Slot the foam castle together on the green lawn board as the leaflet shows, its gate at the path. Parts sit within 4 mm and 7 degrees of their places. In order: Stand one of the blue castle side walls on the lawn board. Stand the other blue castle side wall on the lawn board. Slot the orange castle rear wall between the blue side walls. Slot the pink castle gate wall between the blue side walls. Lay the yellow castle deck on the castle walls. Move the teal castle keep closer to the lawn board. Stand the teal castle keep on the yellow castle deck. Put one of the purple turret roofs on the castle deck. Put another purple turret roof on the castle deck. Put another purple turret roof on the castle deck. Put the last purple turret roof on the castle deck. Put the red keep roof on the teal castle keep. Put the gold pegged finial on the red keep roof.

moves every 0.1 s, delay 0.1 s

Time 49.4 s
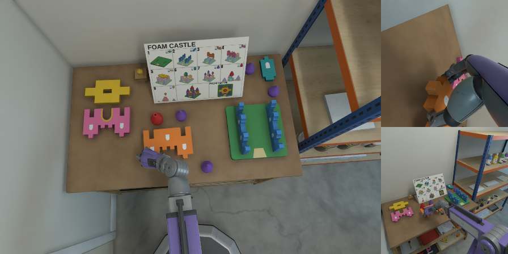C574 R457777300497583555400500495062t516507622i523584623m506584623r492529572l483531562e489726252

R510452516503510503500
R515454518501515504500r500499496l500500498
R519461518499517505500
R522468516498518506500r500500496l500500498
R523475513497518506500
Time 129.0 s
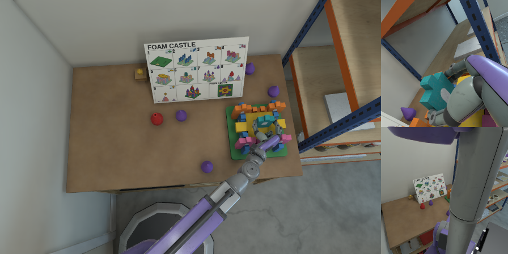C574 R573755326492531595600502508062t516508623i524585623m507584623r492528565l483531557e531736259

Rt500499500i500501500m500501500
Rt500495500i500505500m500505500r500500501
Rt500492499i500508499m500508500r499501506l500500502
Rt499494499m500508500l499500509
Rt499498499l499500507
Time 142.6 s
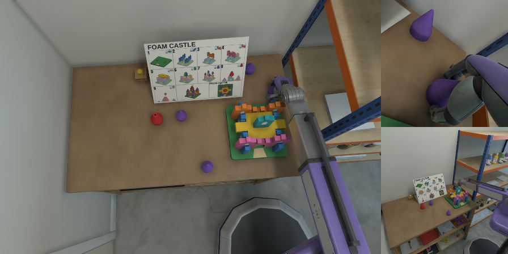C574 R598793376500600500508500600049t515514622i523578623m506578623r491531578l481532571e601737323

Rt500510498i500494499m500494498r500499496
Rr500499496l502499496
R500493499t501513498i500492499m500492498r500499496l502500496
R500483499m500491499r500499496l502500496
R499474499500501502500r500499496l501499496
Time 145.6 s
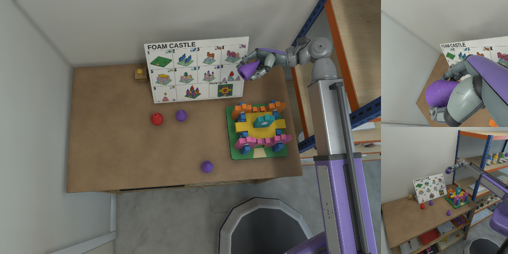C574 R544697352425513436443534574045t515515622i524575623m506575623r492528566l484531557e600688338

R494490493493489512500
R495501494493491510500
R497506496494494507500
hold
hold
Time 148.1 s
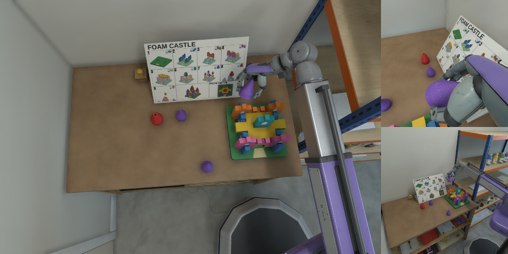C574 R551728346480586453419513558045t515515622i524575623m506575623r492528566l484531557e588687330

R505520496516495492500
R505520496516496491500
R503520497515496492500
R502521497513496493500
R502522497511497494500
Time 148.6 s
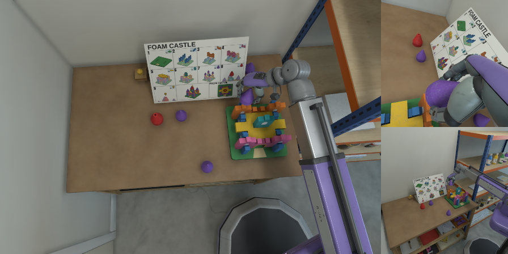C574 R553740346497598479416509554045t515515622i524575623m506575623r492528566l484531557e584693319

R502522497507498496500
R501520499
R501511500
R501503499
Rt500513497i498493499m501493498r500500497
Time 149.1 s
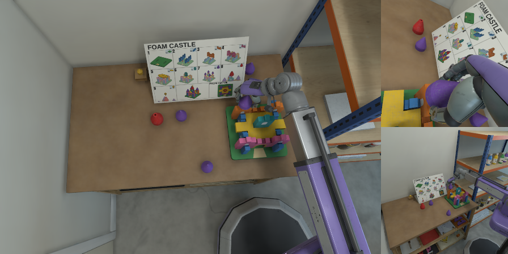C574 R553750346503599487415509552045t515515622i524575623m506575623r492528566l484531557e583699316

hold
hold
R500503500
R500507500
R501507500501500500500
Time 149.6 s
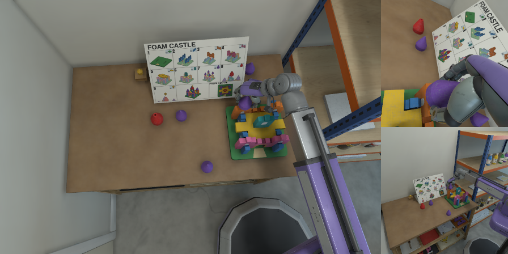C574 R553752346503599487415509552045t515516622i523576623m507575623r492528565l484531557e583701316

R501505499
R501502497
R501501496501500500500
R501501496504500500500
R501502496507500501500
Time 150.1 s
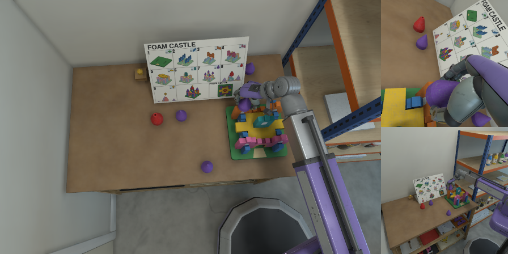C574 R553754345503599490415508553045t515516622i523576623m507575623r492528565l484531557e583703313

R501503497509500501500
R501504498508500501500
R501502499505500500500
R501500500502500500500
hold
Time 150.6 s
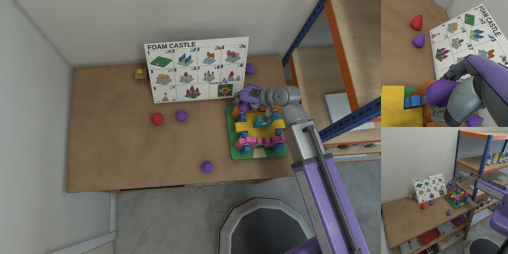C574 R554755344502600501415501553045t515516622i523576623m507575623r492528565l484531557e584705308

hold
R501504499t500509499i500495500m500494499l501500500
R501507498t500503500i500498500m500498500r500500499l500500501
R501505499t500499500i500501500m500501500r500500501l500500501
Rr500500501l500500501
Ri500501500m500501500r500500499
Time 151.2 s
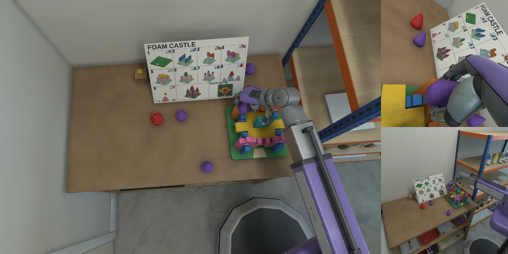C574 R554757344502600501415501553048t515514622i523577623m507577623r492528565l483531557e584707307

R500499499t500499500i500501500m500501500r500500499
Rt500497500i500503500m500503500
Rt500493500i500508500m500509500r500500503l500500503
Rt500492500i500509500m500510500r500500505l500500505
Rt500496500m499507500r499502508l500499507
Rt500501500i500502500m499501500r499502507l499501508
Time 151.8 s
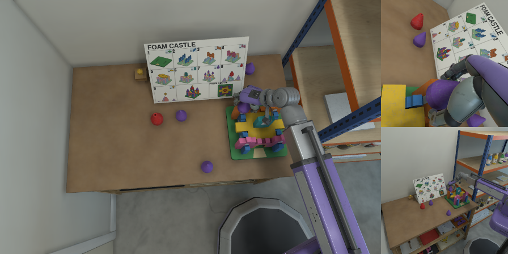C574 R554757344502600501415501553064t515507622i523585623m507586623r492528569l483531560e584707307

R501491500t500502500m499500500r499501504
R501480500r500501503l500501504
R501470499502500501500r500501503
R502463499505500502500l500501502
R504458504508502503500l500501502
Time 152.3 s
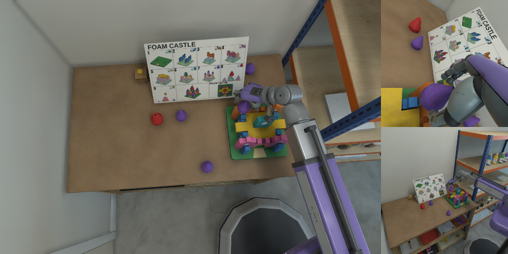C574 R554748344501600503415499553064t515508622i523586623m506587623r492531576l482531567e585698306

R507455511510505504500l500501502
R513462522509509506500l500501502
R519471533509512508500
R522483541508513509500l500500502
R523493546506514509500
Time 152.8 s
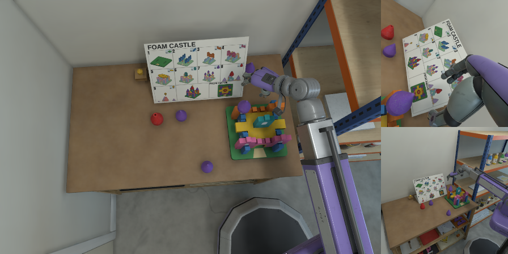C574 R560728356493598520425481563063t515508622i523586623m506587623r492531578l482533570e592688308

R522502548504513509500
R521508548503512507500
R520513548503511506500
R518517546502510504500
R515522545499507502500
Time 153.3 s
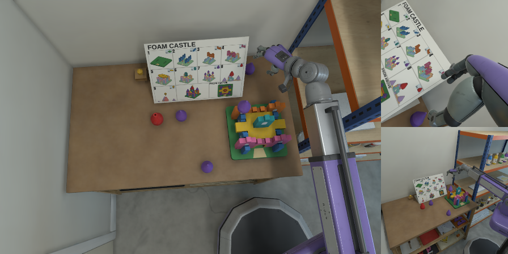C574 R571732382485595528444469576063t515508622i523586623m506587623r492531578l482532570e600696326

R510528543497504500500
R505535539496501497500
R501541533493498494500
R496545524491495492500
R492547517490493491500
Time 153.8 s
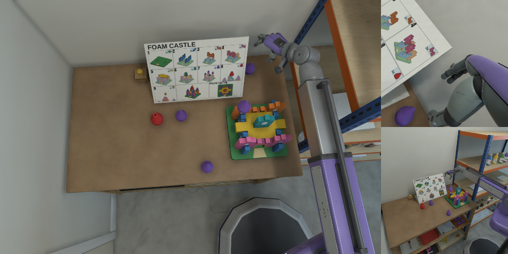C574 R574750402490598519444479580063t515508622i523586623m506587623r492531578l482532570e599708350

R492548510490493492500
R493546505491495494500
R496541501493497497500
R498534500495499498500
R500521500497500499500
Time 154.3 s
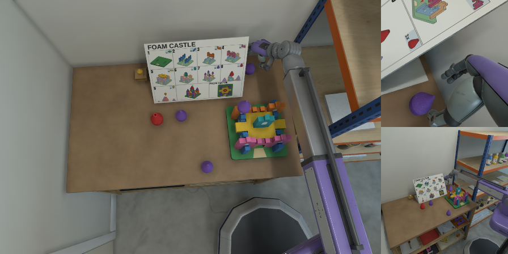C574 R571775406499600502435498576063t515508622i523586623m506587623r492531578l482532570e594724362

hold
R501499499
hold
R500499499i500501500
R500507499
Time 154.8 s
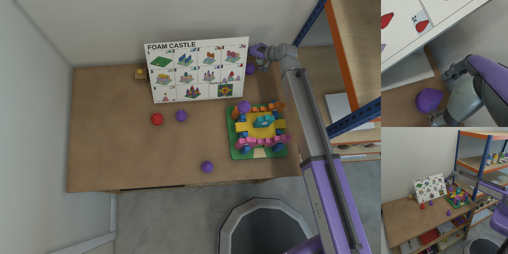C574 R571779406500600500435500576063t515508622i523586623m506587623r492531578l482532570e594726362

R501516499
R501520500
R501520499
R500517499
R500513499
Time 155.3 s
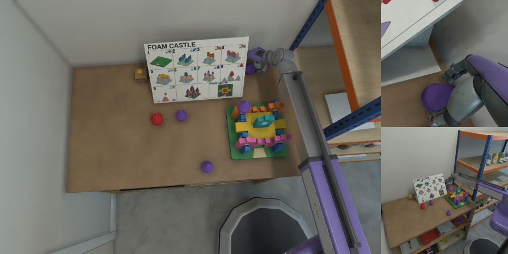C574 R571789406500600500435500576064t515508622i523587623m506587623r492531578l482532570e594735363

R501510499
R501506499
R500502499
R500500499
hold
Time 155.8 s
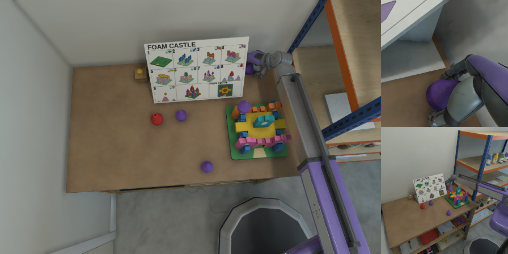C574 R571793406500600500435500576064t515508622i523587623m506587623r492531578l482532570e594738363

hold
Rt500503500i500497500m500497500
Rt500507500i500493500m500494500
Rt500510500i500490500m500490500
Rt500506500i501500500m500499500
Ri500499500m500498499r500500499l501500499
Rt500507499i500497500m500497499r500499496l501499497
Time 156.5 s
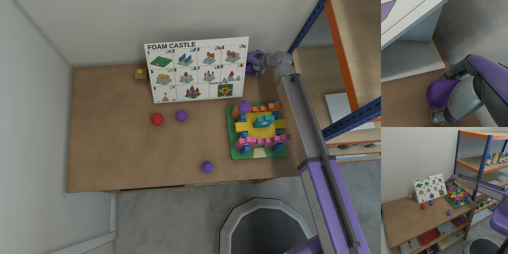C574 R571793406500600500435500576050t515516622i524582623m506581623r492531578l482532570e594738363

Rt501509498i499493500m500493499l502499496
Rt501509498r500499496l502499496
R501494499t501510498i499493500m500493499r500499496l502500496
R501484499t500511498r500499496l501499496
R500473499501499500500m500493499r500499496l501499496
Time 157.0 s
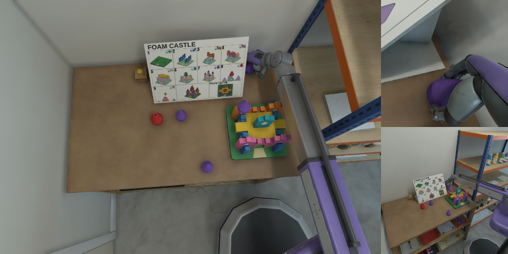C574 R571790406500600500435500576046t515518622i523579623m506578623r492530573l484531564e594735362

R500463499503499501500r500499496l501499496
R501455499505500501500t501511498r500499496
R501449498506501501500r500499496l500500498
R500446498506500501500r500499496l500501498
R500446499506500501500
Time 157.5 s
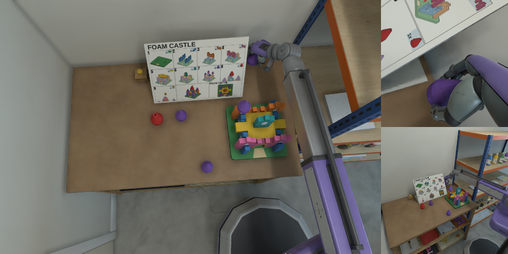C574 R571766406499600509435493576046t515518622i523578623m506578623r492528568l483530559e595716358

R501445499506501502500r500500497l500501499
R501445498506501502500
R502444498506500502500
R502444499505500502500r500500497l501500499
R502444499504500502500
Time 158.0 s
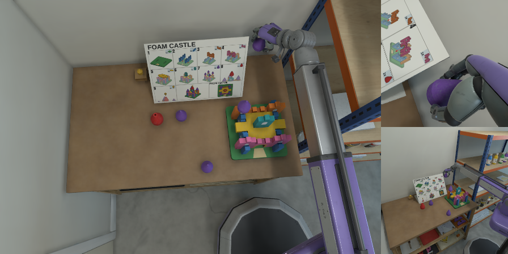C574 R572736406496598519436483575046t515518622i523578623m506578623r492528566l483531557e596693353

R501444499503501502500
R501444500503501502500
R502445500502500502500
R503444500501500502500
R503443500500501503500
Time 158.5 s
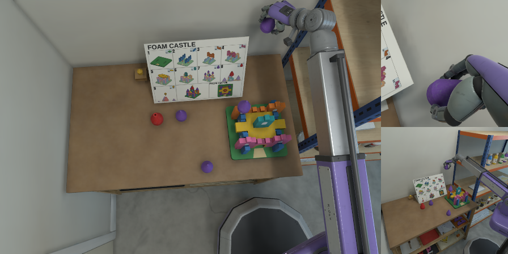C574 R572705407493597524438477575046t515518622i523578623m506578623r493528564l484531556e598669352

R503444499498501503500
R503445497495501503500
R503447492493502503500
R502452480491502504500
R501457468488502505500
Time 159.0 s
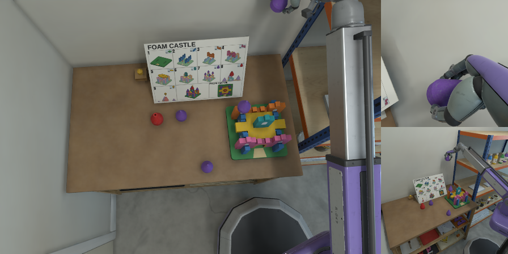C574 R573677402488598514441481579046t515518622i523578623m506578623r493528564l484531556e600642352

R499465462485502507500
R496471461482501508500
R493478464482501509500
R490482468483501509500
R487486471483500510500
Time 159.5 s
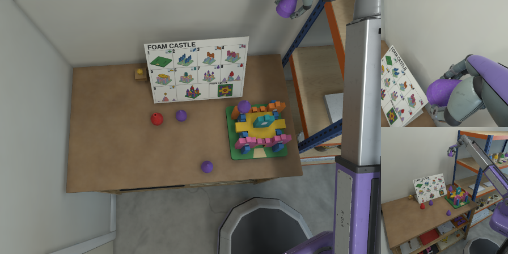C574 R569662382473595486445497584046t515518622i523578623m506578623r493528564l484531556e602628346

R485488473483499512500
R484490476484498512500
R483491479485498513500
R481493482485498513500
R480494484485497513500
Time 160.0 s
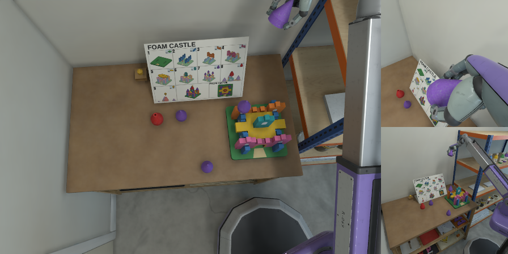C574 R559656369454579460443508582046t515518622i523578623m506578623r493528564l484531556e602628346

R480496486485497514500
R480498488485497514500
R480500490485496514500
R480502491486496513500
R481505493486496513500
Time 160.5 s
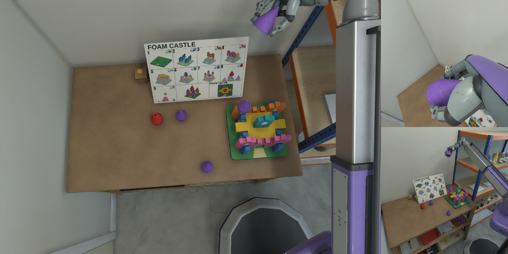C574 R547655363441552438435514574046t515518622i523578623m506578623r493528564l484531556e599638351

R481508494485496513500
R482513495485496512500t500511498i500494499r499501498
R483519493484496511500
R485527489484496509500
R487537486484496508500
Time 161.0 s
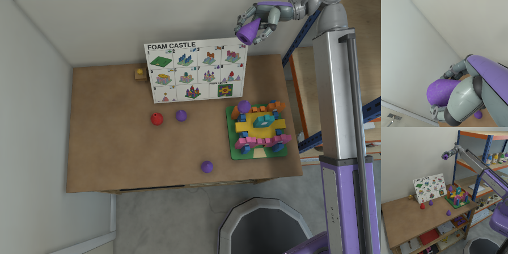C574 R537663359439518423426520564045t515518622i524578623m506578623r492528564l483531556e592659355

R491546487484497506500
R495549491486498503500
R498546495489498501500
R500535498493499500500
R501518499
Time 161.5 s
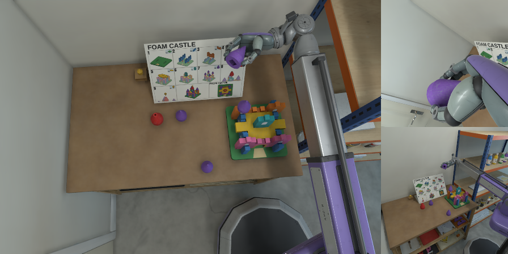C574 R534686355441495419422529555045t515518622i524578623m506578623r492528564l483531556e589687354

R501504499500500499500
hold
hold
R504501499504499497500
R508504498508499495500
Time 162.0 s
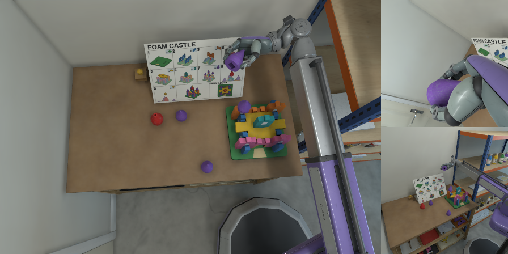C574 R534688355442498419422530555045t515518622i524578623m506578623r492528564l483531556e589687354

R511505498511499493500
R512506497513498491500
R513508497515497490500
R513509497516497490500
R514509497516498490500
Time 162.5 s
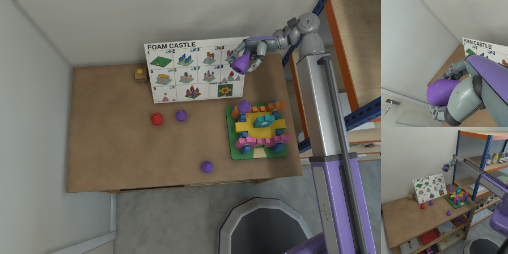C574 R541694354447527420425528560045t515518622i524578623m506578623r492528564l483531556e593680353

R515509496516498490500
R515510496516497490500
R515511496515497490500
R516512496515497490500
R516512496516498490500
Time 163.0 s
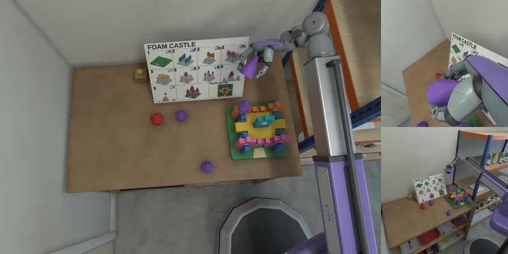C574 R549701353458558430427524564045t515518622i524578623m506578623r492528564l483531556e595673346

R517513496516498490500
R518514495516497489500
R519515495516497490500
R519516494515497490500
R520518494515498490500
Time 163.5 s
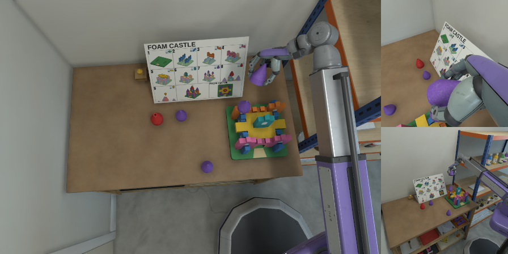C574 R559711351475583449428519567045t515518622i524578623m506578623r492528564l483531556e597672335

R522520495516498490500
R524522494516498489500t502511498l500500501
R527525494515498489500
R530530493515497490500
R533534493514497491500
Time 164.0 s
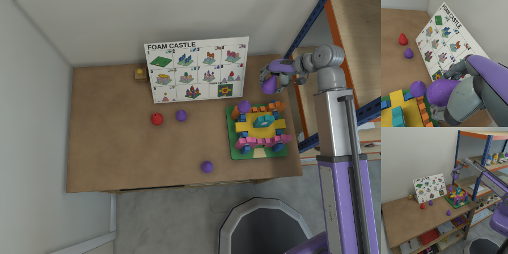C574 R574725349494597475429513569046t516518622i524578623m506578623r492529564l483531556e601679321

R533536493511498493500
R530534495508499495500
R523533496505500496500
R516530497
R509525498
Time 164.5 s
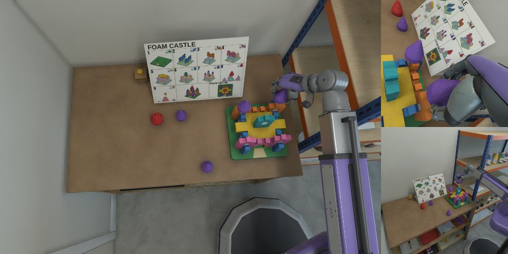C574 R588744347503599487428511569046t516518622i524578623m506578623r492529564l483531556e610694312

R504520499
R501512499
hold
hold
hold
R500504500
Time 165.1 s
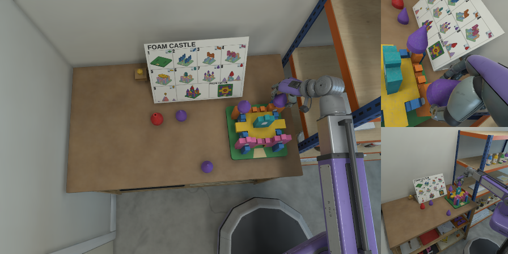C574 R589750347503599487428511569046t516518622i524578623m506578623r492529564l483531556e610699312

R500508500500499500500t500511498m500494498
R500508500
R500505499
R501502497501500500500
R501501496502500500500
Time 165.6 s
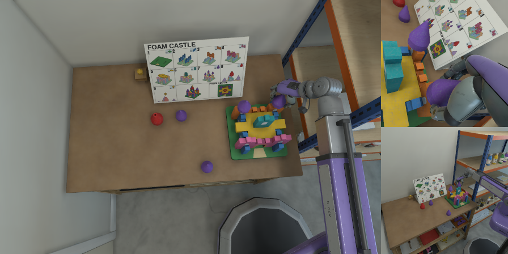C574 R589753347503599487428511568045t516517622i524578623m506578622r492529564l483531556e610702311

R501501496504500500500
R500502497507500500500
R500504498509500501500
R501504498508500501500
R501502498505500500500
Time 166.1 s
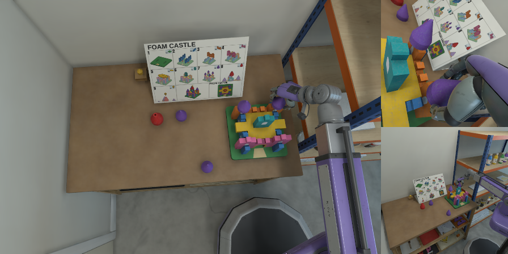C574 R589755346502600499428503569045t515517622i524578623m506578622r492529564l483531556e611705304

hold
hold
hold
R501504500t500506499i500498500m500497499r500500499
R501508500t500499500i500499500m500499500r500499500l501500500
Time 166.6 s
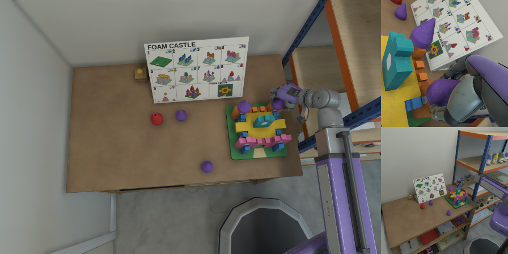C574 R589756346503600501428501569046t515517622i524578623m506578622r492529564l483531556e610706303

R501505500i500501500m500501500r499500500l499500500
Rr500500499l499500500
Rt500499500i500502500m500501500r500501500l500500501
Rm500502500l501500500
Rt500495500i500505500m500505500r500500501l501500501
Rt500493500i500507500m500508500r500501507l501500505
Rm500506500r500501506l500501509
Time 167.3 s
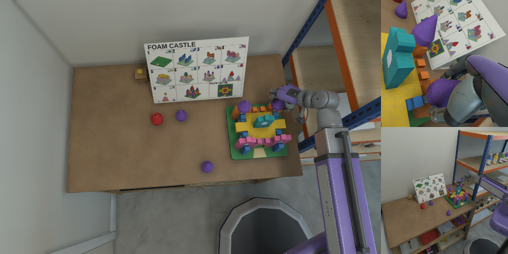C574 R589758346503600501428501569054t515513622i524582623m506582622r492529564l482531556e611707304

Rl500500507
R500497500r499502507l500500506
R500489500r499501507l500501506
R501478500r499500505l500502506
R501468499r500501503
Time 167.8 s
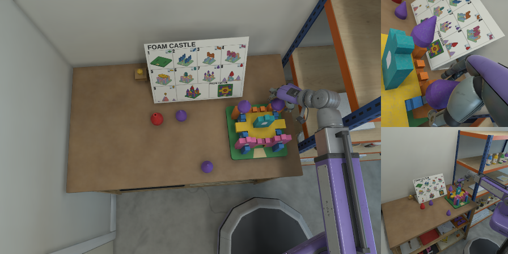C574 R589755346503600501428501569064t515508622i524587623m506587622r491531576l482531567e611703304

R500462499
R500456498l500500502
R500451497
R499448494
R498449490
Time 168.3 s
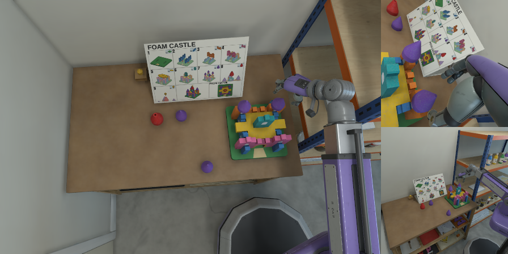C574 R589731345503600502428501569064t515508622i524587623m506587622r491532578l482532570e610683303

R497451483
R496457476
R494467470
R493477467
R493486467
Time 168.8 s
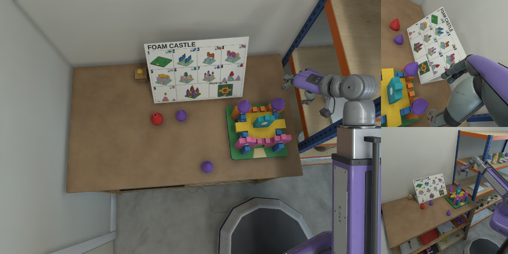C574 R586709333503600502428501569064t515508622i524587623m506587622r491532578l482532571e608667291

R495493472
R497497484
R499499495
hold
hold
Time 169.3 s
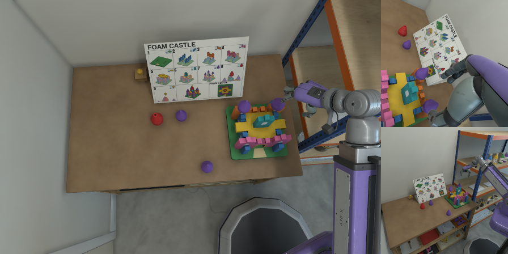C574 R584706324503600502428501569064t515508622i524587623m506587622r491532578l482532571e607666284

hold
B501503500
B503509500
B506516500
B509522500
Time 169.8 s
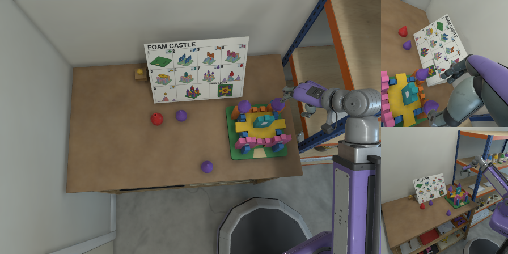C574 R582706324502600501428501569064t515508622i524587623m506587622r491532578l482532571e603666284

B511528500
B513534500
B515540500
B517545500
B519550500
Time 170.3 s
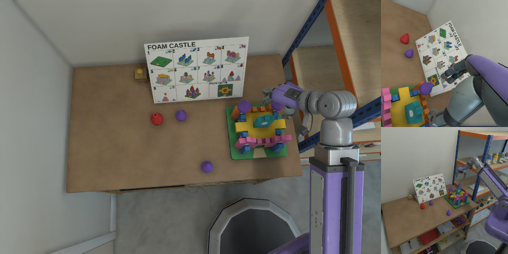C574 R562706323503600501428501569064t515508622i524587623m506587622r491532578l482532571e582666282

B520555501
B522558501
B523561500
B524564500
B525565500
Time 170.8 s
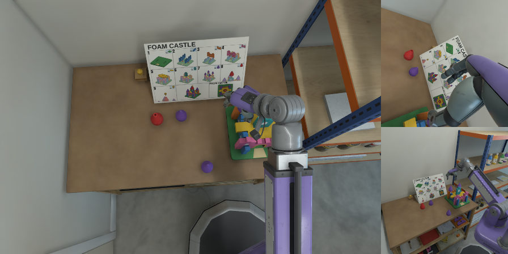C574 R528706320503600501428501569064t515508622i524587623m506587622r491532578l482532571e547666280

B525567500
B526568501
B525566501
B525566500
B525565500
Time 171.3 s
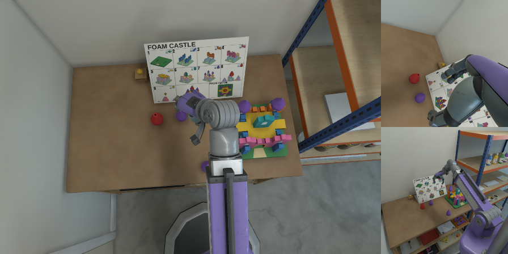C574 R489706317503600501428501569064t515508622i524587623m506587622r491532578l482532571e508666277

B524563500
B523561500
B521557500
B520553501
B518549501
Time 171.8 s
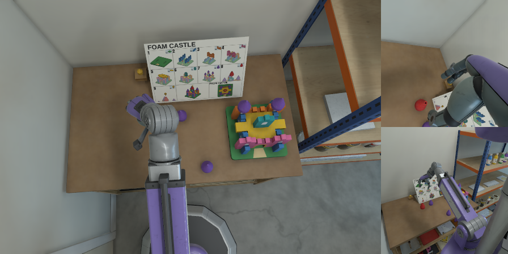C574 R453706314503600501427501569064t515508622i524587623m506587622r491532578l482532571e473666274

B517545500
B515539500
B513533500
B510527500
B508521500
